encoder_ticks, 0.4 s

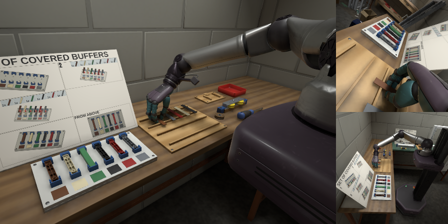R joints 42 90 65 74 -38 58 -88, 571 47 16, -1 4 -100, -12 99 4, 11, tips 15 33 125, 24 59 125, 6 59 126, -10 40 65, -21 39 59. Torso joints 749. Base. Camera -33 405 398, 74 -50 -45, -53 -85 6
2523,3066,2791,2884,1614,2703,1044,11,15,33,125,24,59,125,6,59,126,-10,40,65,-21,39,59,749,0,0,2048

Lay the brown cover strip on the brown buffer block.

2525,3027,2803,2923,1628,2699,1078,0,16,48,120,23,51,123,6,51,122,-10,40,61,-20,40,55,749,0,0,2048
